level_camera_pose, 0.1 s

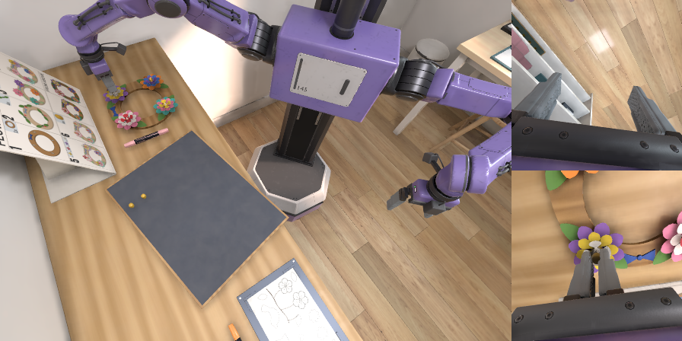R -479 680 698, 0 100 0, 53 0 -85, 12. L 472 650 248, 1 100 0, 98 -1 -20, 94. Base. Camera 739, 5 88 48, 100 -6 0
R380670424500600500553500415012 L618662312501600500598499480094 B500500500

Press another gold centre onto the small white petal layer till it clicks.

R380670424500600500553500415000
